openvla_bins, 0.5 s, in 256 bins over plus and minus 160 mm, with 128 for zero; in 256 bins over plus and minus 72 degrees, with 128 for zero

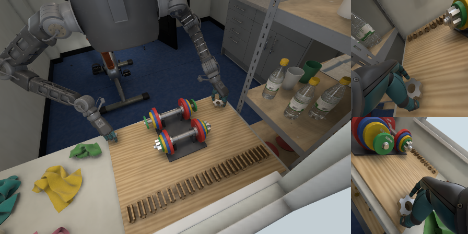R -346 106 922, 6 63 77, 68 54 -49, 41, tips 15 8 124, 15 85 125, 7 44 74, -10 40 66. L 264 -90 1028, 6 64 77, -69 -53 50, 43, tips 15 -7 124, 15 -86 126, 6 -43 74, -10 -40 66. Base. Camera 788, -7 -63 -77

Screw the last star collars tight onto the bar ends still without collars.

128 129 130 128 128 128 44 128 142 126 129 114 126 128 128 127 128 128 126 128 129 129 128 128 128 45 129 113 126 129 143 126 128 127 126 128 127 126 128 128 128
